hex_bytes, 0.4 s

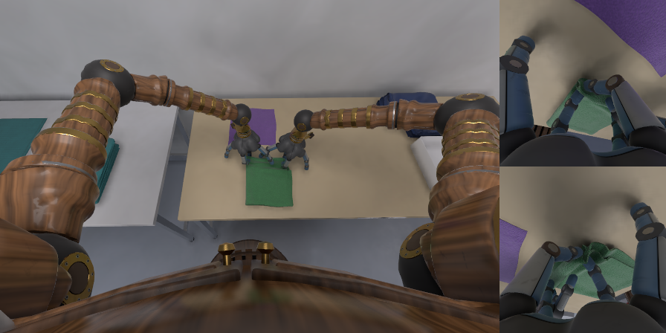R 167 868 482, -14 99 -7, -22 -10 -97, 4, tips 0 -14 175, 116 0 177, 0 10 174, -116 0 177. L -7 867 498, 10 99 -12, 24 10 97, 4, tips 0 15 176, 116 1 177, -1 -9 173, -116 0 177. Base. Camera 1704, 0 89 46, 100 0 0

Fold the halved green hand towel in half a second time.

8018C870289E7687F7FFF8008008008008008008008008008008008007B573071876B76780BFFF800800800800800800800800800800800800800800800
